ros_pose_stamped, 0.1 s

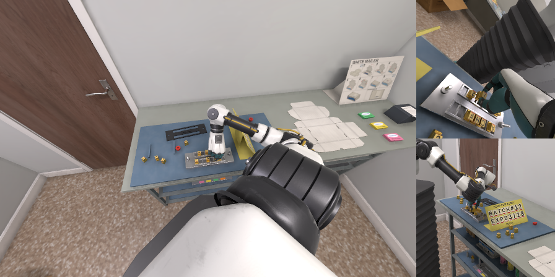R 260 -340 934, 11 14 -98, -80 60 0, 4, tips 16 33 124, 16 59 125, 7 45 63, -10 43 56, -22 42 51. Base. Head -46 53. Camera 42 -59 1548, 42 -43 -80, -72 -70 0
pose: {position: {x: 0.2604, y: -0.3403, z: 0.9342}, orientation: {x: -0.445, y: 0.891, z: 0.039, w: 0.079}}
gripper: {position: 0.0041}
thumb: {thumb_x: 0.0156, thumb_y: 0.0330, thumb_z: 0.1238}
index: {index_x: 0.0157, index_y: 0.0590, index_z: 0.1252}
middle: {middle_x: 0.0069, middle_y: 0.0453, middle_z: 0.0628}
ring: {ring_x: -0.0099, ring_y: 0.0430, ring_z: 0.0556}
little: {little_x: -0.0217, little_y: 0.0415, little_z: 0.0511}
base: {forward: 0.0000, left: 0.0000, turn_left: 0.000}
head: {pan: -0.800, tilt: 0.921}

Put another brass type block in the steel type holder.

pose: {position: {x: 0.2616, y: -0.3415, z: 0.9339}, orientation: {x: -0.445, y: 0.891, z: 0.039, w: 0.079}}
gripper: {position: 0.0000}
thumb: {thumb_x: 0.0170, thumb_y: 0.0440, thumb_z: 0.1207}
index: {index_x: 0.0177, index_y: 0.0480, index_z: 0.1210}
middle: {middle_x: 0.0069, middle_y: 0.0448, middle_z: 0.0631}
ring: {ring_x: -0.0101, ring_y: 0.0428, ring_z: 0.0555}
little: {little_x: -0.0210, little_y: 0.0407, little_z: 0.0519}
